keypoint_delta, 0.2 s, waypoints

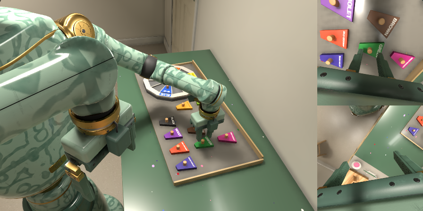R -92 371 247, 0 100 0, 51 0 86, 110. L 161 687 587, 0 100 1, 93 0 38, 34. Base. Camera 749, -1 67 74, 100 1 0

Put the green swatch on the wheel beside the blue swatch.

R500500500500500500500500500 L500501499501500500501500500 B500500500
